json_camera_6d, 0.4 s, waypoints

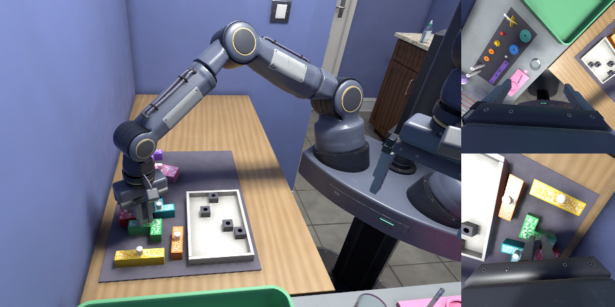R -209 159 768, -7 83 56, -81 28 -51, 13. L 268 74 451, -7 83 56, -71 -43 55, 110. Base. Camera 627, 7 -83 -56
{"right": {"position": [-0.209, 0.159, 0.768], "rotation": [0.579, 0.486, -0.655, -0.812, 0.279, -0.512], "gripper": 0.013}, "left": {"position": [0.268, 0.074, 0.451], "rotation": [-0.699, 0.359, -0.619, -0.712, -0.431, 0.554], "gripper": 0.110}, "base": [0.000, 0.000, 0.000]}

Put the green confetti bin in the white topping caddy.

{"right": {"position": [-0.199, 0.115, 0.738], "rotation": [0.501, 0.509, -0.700, -0.863, 0.233, -0.449], "gripper": 0.000}, "left": {"position": [0.269, 0.074, 0.451], "rotation": [-0.699, 0.358, -0.619, -0.712, -0.432, 0.553], "gripper": 0.110}, "base": [0.000, 0.000, 0.000]}
